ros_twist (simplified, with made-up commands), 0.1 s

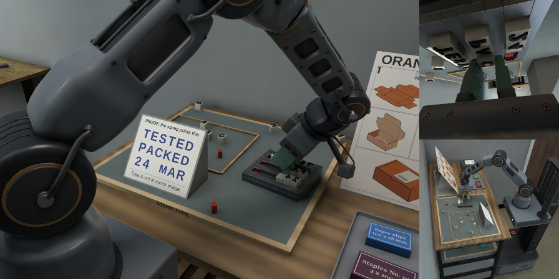R 513 -144 65, 5 53 -85, -100 9 0, 19. Base. Camera -141 -353 469, 75 45 -47, 52 -86 0

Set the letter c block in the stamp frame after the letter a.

twist: {linear: {x: -0.003, y: -0.005, z: -0.032}, angular: {x: 0.00, y: 0.00, z: 0.00}}
gripper: {position: 0.013}
cmd_vel: {linear: {x: 0.000, y: 0.000}, angular: {z: 0.00}}
